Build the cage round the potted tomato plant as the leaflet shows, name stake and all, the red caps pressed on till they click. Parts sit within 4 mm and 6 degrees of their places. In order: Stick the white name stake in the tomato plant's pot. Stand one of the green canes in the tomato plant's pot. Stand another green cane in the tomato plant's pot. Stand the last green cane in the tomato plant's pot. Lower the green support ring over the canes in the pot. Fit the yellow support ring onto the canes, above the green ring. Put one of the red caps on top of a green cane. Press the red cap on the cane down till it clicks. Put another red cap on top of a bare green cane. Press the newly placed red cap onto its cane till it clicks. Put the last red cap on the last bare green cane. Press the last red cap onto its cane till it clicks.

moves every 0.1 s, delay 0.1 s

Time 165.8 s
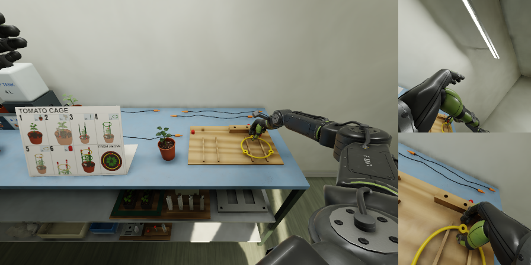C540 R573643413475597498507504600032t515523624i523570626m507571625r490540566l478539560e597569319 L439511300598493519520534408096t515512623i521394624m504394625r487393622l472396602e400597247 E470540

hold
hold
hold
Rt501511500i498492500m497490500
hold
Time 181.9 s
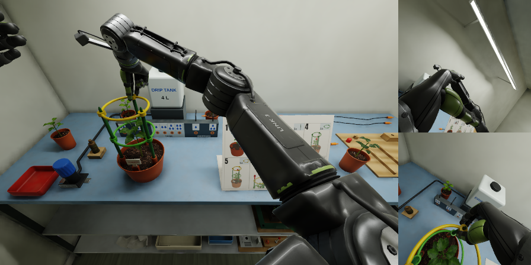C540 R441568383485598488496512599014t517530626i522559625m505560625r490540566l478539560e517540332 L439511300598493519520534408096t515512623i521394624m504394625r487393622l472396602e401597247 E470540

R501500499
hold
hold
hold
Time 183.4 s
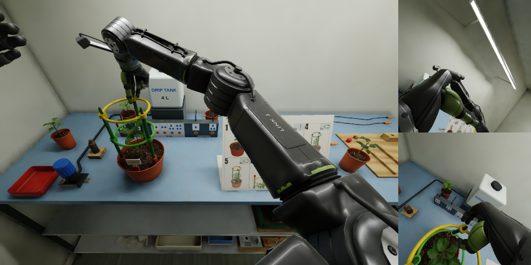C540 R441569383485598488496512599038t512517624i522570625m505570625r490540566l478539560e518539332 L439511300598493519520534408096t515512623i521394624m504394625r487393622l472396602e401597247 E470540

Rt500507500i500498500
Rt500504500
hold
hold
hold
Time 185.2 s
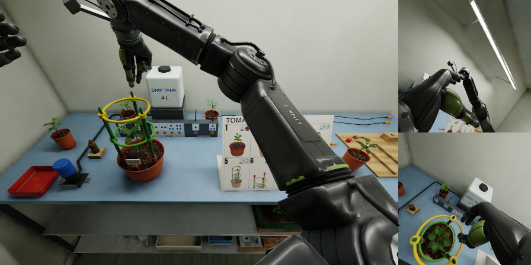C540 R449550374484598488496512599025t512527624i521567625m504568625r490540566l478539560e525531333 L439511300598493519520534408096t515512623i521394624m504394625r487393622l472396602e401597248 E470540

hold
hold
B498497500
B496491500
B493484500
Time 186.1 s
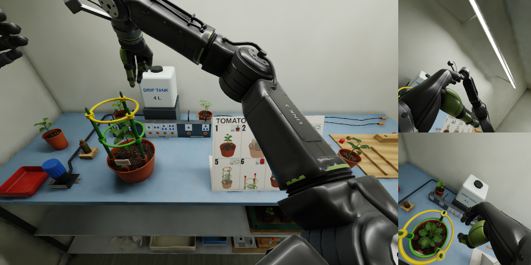C540 R450550374485598488496512599025t512527624i521567625m504568625r490540566l478539560e525531333 L440511300598493519520534408096t515512623i521394624m504394625r487393622l472396602e400597247 E470540

B479456501
B477452500
B475447500
B473444500
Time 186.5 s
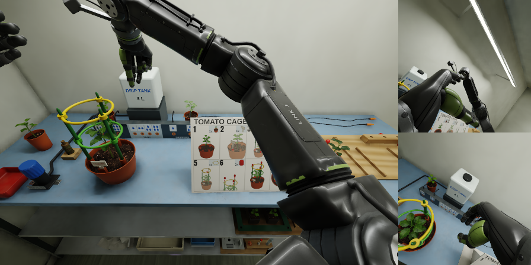C540 R450550374485598488496512599025t512527624i521567625m504568625r490540566l478539560e523531333 L439511300598493519520534408096t515512623i521394624m504394625r487393622l472396602e398597247 E470540

B471441501
B470438500
B470436500
B469435500
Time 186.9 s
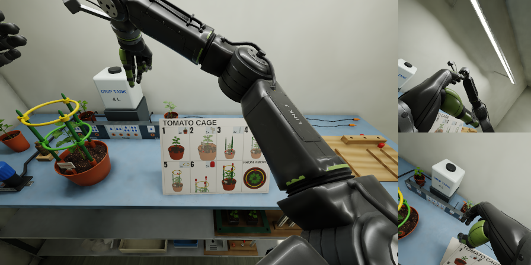C540 R450550373485598488496512599025t512527624i521567625m504568625r490540566l478539560e522531332 L439511300598493519520534408096t515512623i521394624m504394625r487393622l472396602e397597247 E470540

B469434501
B469434501
B469435500
B469437500
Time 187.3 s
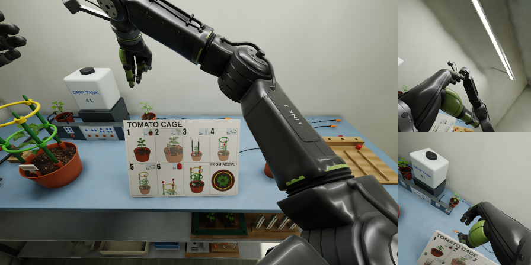C540 R449550374484598488496512599025t512527624i521567625m504568625r490540566l478539560e521531332 L439511300598493519520534408096t515512623i521394624m504394625r487393622l472396602e397597247 E470540

B470439500
B472441501
B473443501
B475447501
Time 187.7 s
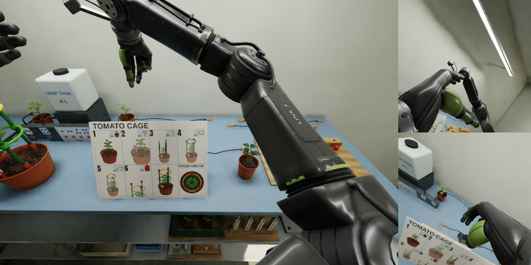C540 R449550374484598488496512599025t512527624i521567625m504568625r490540566l478539560e522531332 L439511300598493519520534408096t515512623i521394624m504394625r487393622l472396602e397597247 E470540

B477451500
B479456500
B481461500
B484467500
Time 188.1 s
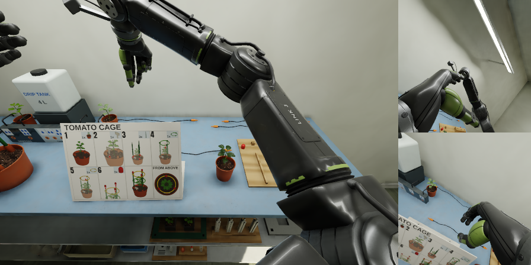C540 R449550374484598488496512599025t512527624i521567625m504568625r490540566l478539560e522531332 L439511301598493519520534408096t515512623i521394624m504394625r487393622l472396602e398597247 E470540

B487473500
B490479500
B493485500
B495491500
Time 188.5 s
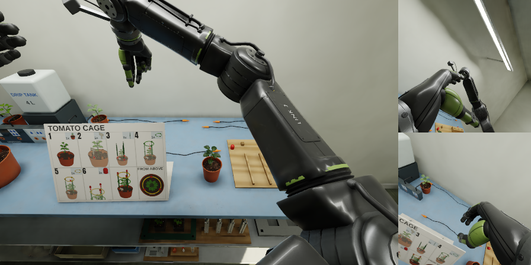C540 R449550374484598488496512599025t512527624i521567625m504568625r490540566l478539560e523531332 L439511301598493519520534408096t515512623i521394624m504394625r487393622l472396602e399597247 E470540

hold
hold
hold
hold
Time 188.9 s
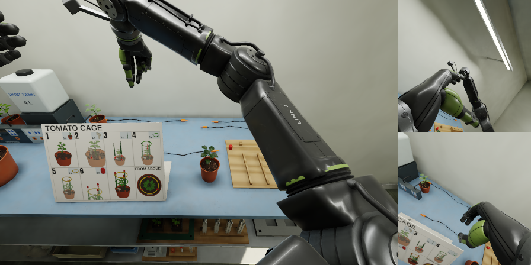C540 R449550374484598488496512599025t512527624i521567625m504568625r490540566l478539560e525531333 L439511301598493519520534408096t515512623i521394624m504394625r487393622l472396602e401597248 E470540

hold
hold
R508501499500501500500t503500500i502500500m502500500
R515505500501503500500
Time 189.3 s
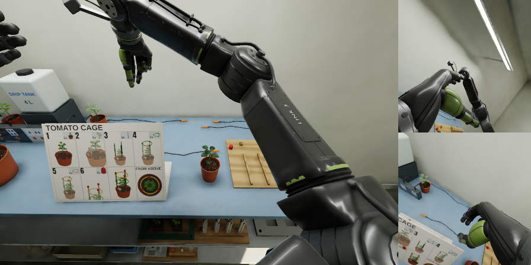C540 R450550373484598488496512599025t512527624i522567625m504568625r490540566l478539560e525531333 L439511300598493519520534408096t515512623i521394624m504394625r487393622l472396602e401597247 E470540

R527510502501506500500
R537514502501509500500
R544516502502511500500
R547518503502511500500
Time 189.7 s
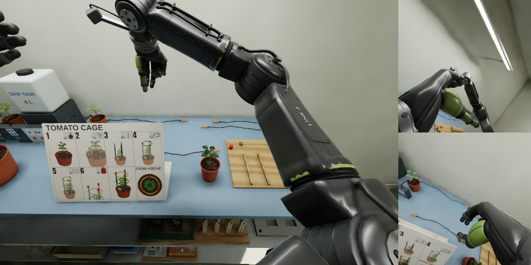C540 R462555375483598492506510599025t515527624i523567625m506568625r490540566l478539560e536535336 L439511300598493519520534408096t515512623i521394624m504394625r487393622l472396602e401597247 E470540

R547519503502511499500e538513504
R546519502501512499500e537511501
R546518502501512499500e536511499
R545518502502511499500e536512497
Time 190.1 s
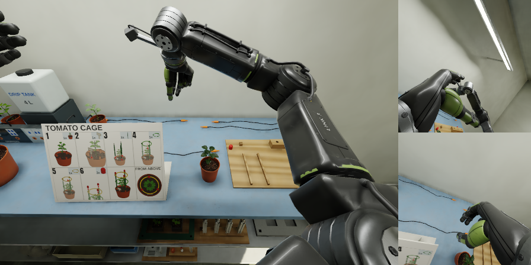C540 R482564376483598498524507597025t515527624i523567625m506568625r490540566l478539560e553540338 L439511300598493519520534408096t515512623i521394624m504394625r487393622l472396602e400597247 E470540

R545518502502511499500e535512495
R544518502502512500500e534511493
R544518503502512500500
R544518502502511499500
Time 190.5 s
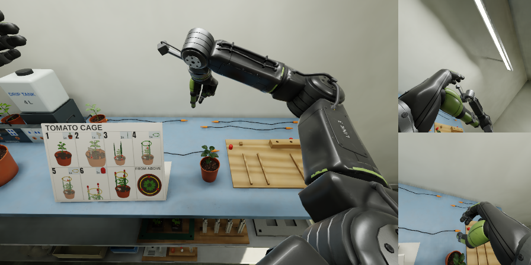C540 R501572378483598504540503591025t515527624i523567625m506568625r490540566l478539560e569545336 L439511300598493519520534408096t515512623i521394624m504394625r487393622l472396602e400597248 E470540

R544518502501511499500
R543518502501512500500
R543518502502512500500
R542518501502512499500
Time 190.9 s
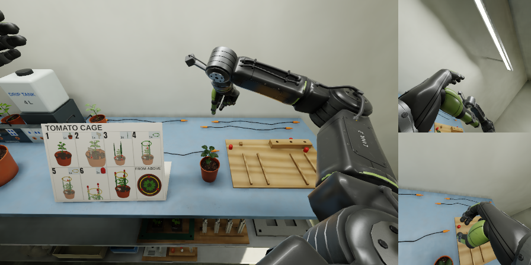C540 R520580380484598509555501583025t515527624i523567625m506568625r490540566l478539560e582550331 L439511301598493519520534408096t515512623i521394624m504394625r487393622l472396602e400597248 E470540

R542518501502511499500
R542518502502511500500
R542518502502512500500
R542517501502512499500
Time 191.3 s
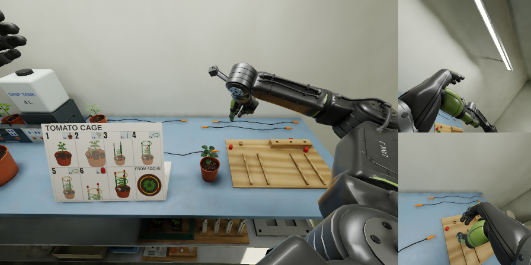C540 R539589382487598515569499573025t515527624i523567625m506568625r490540566l478539560e594554324 L439511301598493519520534408096t515512623i521394624m504394625r487393622l472396602e400597248 E470540

R541517501502512499500
R541518501502511500500
R541518502502511500500
R542518501502512499500
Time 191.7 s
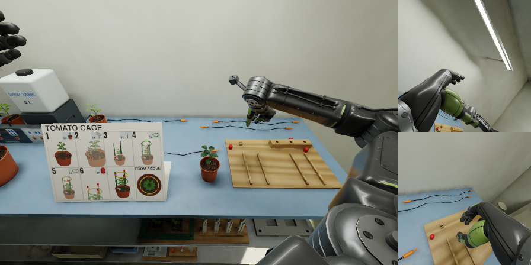C540 R557597383490598519580496560025t515527624i523567625m506568625r490540566l478539560e603556316 L439511301598493519520534408096t515512623i521394624m504394625r487393622l472396602e400597248 E470540

R541518501502512499500
R541518501503512500500
R541517501503512500500
R541518501502511499500
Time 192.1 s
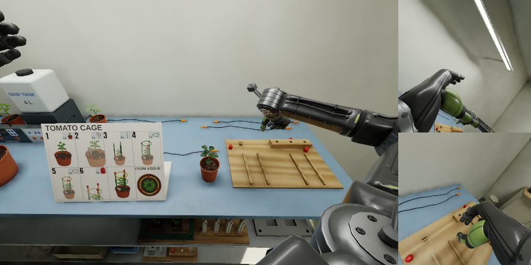C540 R575606384494597524590494544025t515527624i523567625m506568625r490540566l478539560e609556309 L439511301598493519520534408096t515512623i521394624m504394625r487393622l472396602e400597248 E470540

R541518501502511499500
R541518501502512500500
R542518501502512500500
R542518501502512499500
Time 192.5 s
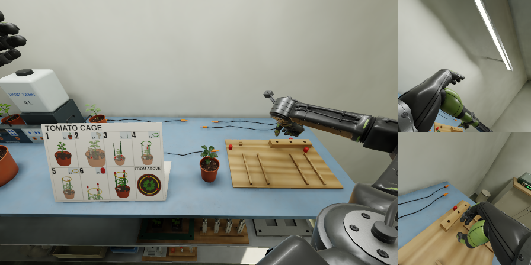C540 R594614386499596527596493528025t515527624i523567625m506568625r490540566l478539560e613556304 L439511301598493519520534408096t515512623i521394624m504394625r487393622l472396602e400597248 E470540

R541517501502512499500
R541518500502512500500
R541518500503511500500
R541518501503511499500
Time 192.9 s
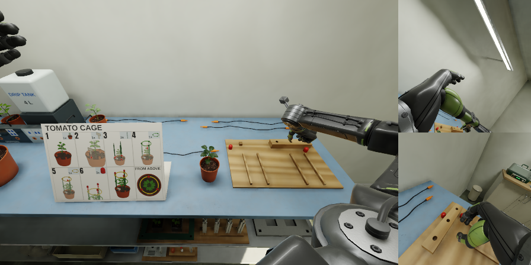C540 R612623387504595530599492510025t515527624i523567625m506568625r490540566l478539560e613556303 L438511301598493519520534408096t515512623i521394624m504394625r487393622l472396602e400597248 E470540

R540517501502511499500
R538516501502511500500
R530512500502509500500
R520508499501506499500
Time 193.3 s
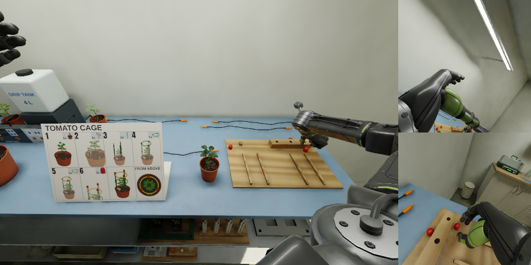C540 R629631388510594532599492494025t515527624i523567625m506568625r490540566l478539560e612557304 L438511301598493519520534408096t515512623i521394624m504394625r487393622l472396602e400597248 E470540

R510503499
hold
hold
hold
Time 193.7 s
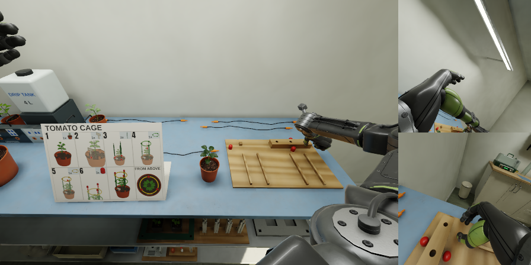C540 R633632388512594532599491491025t515527624i523567625m506568625r490540566l478539560e611558306 L438511301598493519520534408096t515512623i521394624m504394625r487393622l472396602e400597248 E470540

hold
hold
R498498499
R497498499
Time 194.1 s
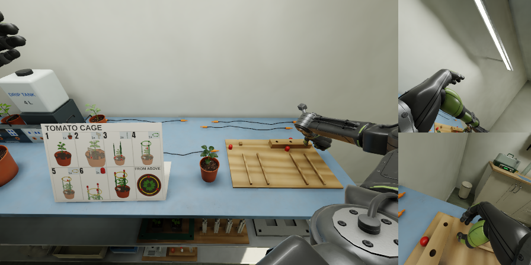C540 R633632388512594532599491491025t515527624i523567625m506568625r490540566l478539560e611558306 L438511301598493519520534408096t515512623i521394624m504394625r487393622l472396602e400597248 E470540

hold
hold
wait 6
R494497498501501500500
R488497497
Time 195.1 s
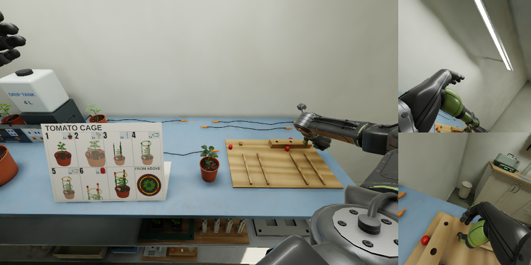C540 R633632388512594532599491491025t515527624i523567625m506568625r490540566l478539560e611558306 L438511301598493519520534408096t515512623i521394624m504394625r487393622l472396602e400597248 E470540

R477496497502501500500
R468495497504502500500
R461498498504503500500
R461501499504503499500
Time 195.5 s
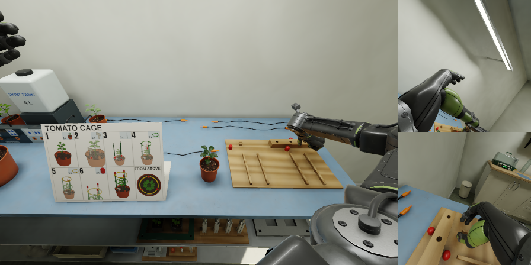C540 R624631387512593535599491488025t515527624i523567625m506568625r490540566l478539560e611558306 L438511301598493519520534408096t515512623i521394624m504394625r487393622l472396602e400597248 E470540

R468503500503503499500
R478503501502502500500
R489501500
R497499499501500500500
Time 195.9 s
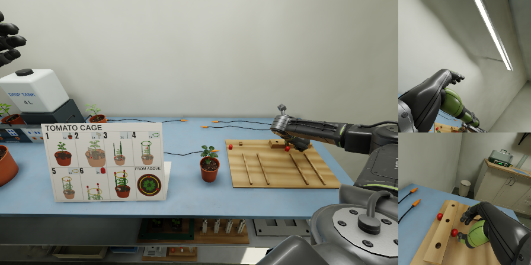C540 R610632388514591538598491484025t515527624i523567625m506568625r490540566l478539560e608561310 L438511301598493519520534408096t515512623i521394624m504394625r487393622l472396602e400597248 E470540

hold
hold
hold
hold
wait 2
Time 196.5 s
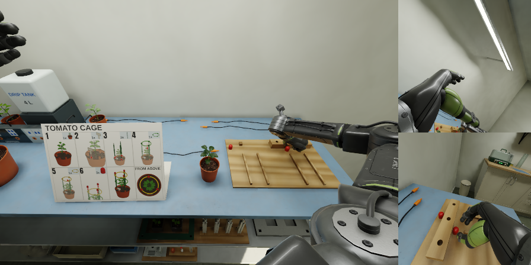C540 R609633388514591539598491484025t515527624i523567625m506568625r490540566l478539560e607561311 L439511301598493519520534408096t515512623i521394624m504394625r487393622l472396602e400597248 E470540

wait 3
R500503501
R501508503
R502513505
R502515506500501500500
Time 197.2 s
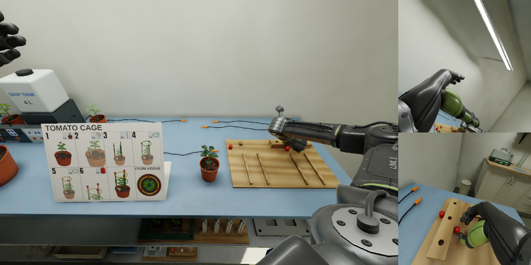C540 R610635390514591539598491484025t515527624i523567625m506568625r490540566l478539560e606562312 L439511301598493519520534408096t515512623i521394624m504394625r487393622l472396602e400597248 E470540

R502514505
R502512505500500500500
R502509503
R501505501
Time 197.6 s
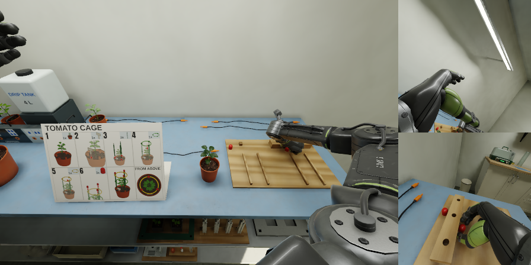C540 R611642392515591538598491483025t515527624i523567625m506568625r490540566l478539560e603565315 L439511301598493519520534408096t515512623i521394624m504394625r487393622l472396602e400597248 E470540

R500502501
hold
R499499500i501501501
Rt500499500
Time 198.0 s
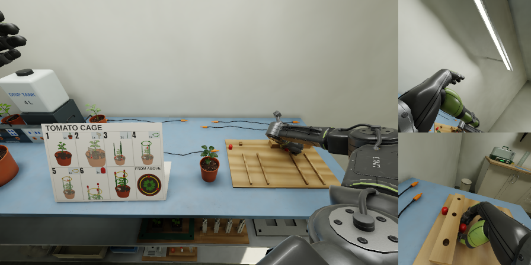C540 R611643393515591538598491483025t515527624i523567625m506568625r490540566l478539560e602566316 L439511301598493519520534408096t515512623i521394624m504394625r487393622l472396602e400597248 E470540

Rt501506500i498500500m498497500
Ri498497500
Rt501506500m499497500
Rt501507499m499497500
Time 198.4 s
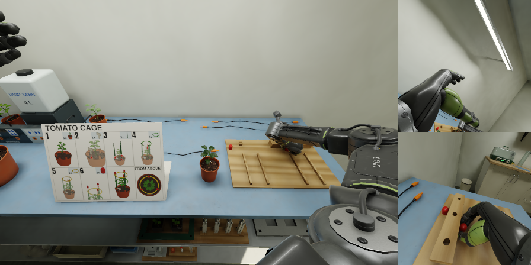C540 R611643393515591539598491483019t515531624i521566625m504565625r490540566l478539560e602566315 L439511301598493519520534408096t515512623i521394624m504394625r487393622l472396602e400597248 E470540

Rt501507499m500497500
Rt501508499i499499500m500497500
Rt501507499i499498500m500497500
Rm500497500
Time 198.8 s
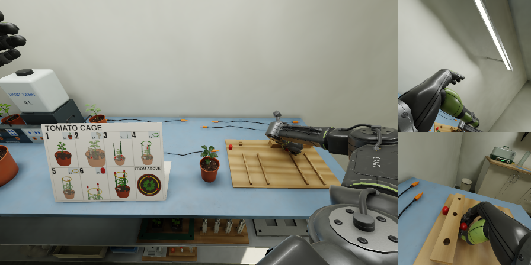C540 R611643393515591539598491483014t515535624i521566626m504564626r490540566l478539560e602566315 L439511301598493519520534408096t515512623i521394624m504394625r487393622l472396602e400597248 E470540

Rt501505499i499497500
Rt500502499m500497500
hold
hold
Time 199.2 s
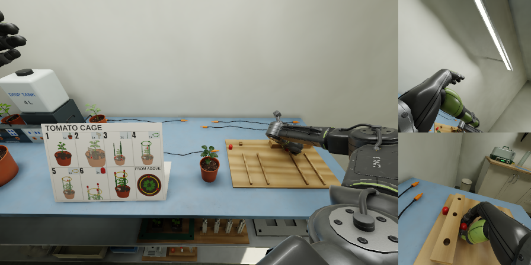C540 R611643393515591539598491483014t515535625i520565626m504563627r490540566l478539560e602566315 L439511301598493519520534408096t515512623i521394624m504394625r487393622l472396602e400597248 E470540

R499496499
R499491499
R498483499500499500500t499500500
R495476498500497500500
